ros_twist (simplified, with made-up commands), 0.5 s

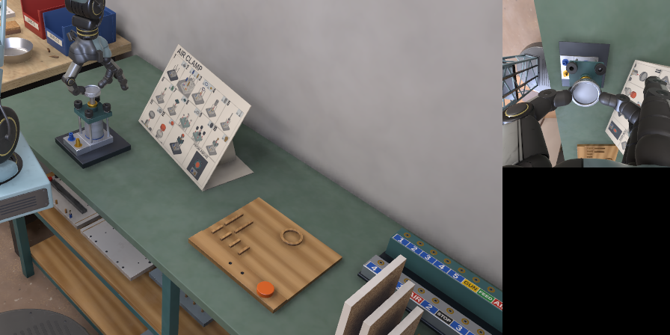R 430 311 213, 0 0 -100, 98 17 0, 44, tips 0 -36 159, 30 108 170, 0 32 161, -30 94 177. Camera -98 -1224 1187, 48 63 -61, 84 -54 10

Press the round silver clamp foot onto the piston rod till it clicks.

twist: {linear: {x: -0.002, y: 0.000, z: -0.033}, angular: {x: 0.00, y: 0.01, z: 0.00}}
gripper: {position: 0.030}
thumb: {thumb_x: 0.000, thumb_y: 0.004, thumb_z: 0.001}
index: {index_x: 0.000, index_y: 0.000, index_z: 0.000}
middle: {middle_x: 0.000, middle_y: -0.011, middle_z: -0.013}
ring: {ring_x: 0.000, ring_y: -0.002, ring_z: 0.000}
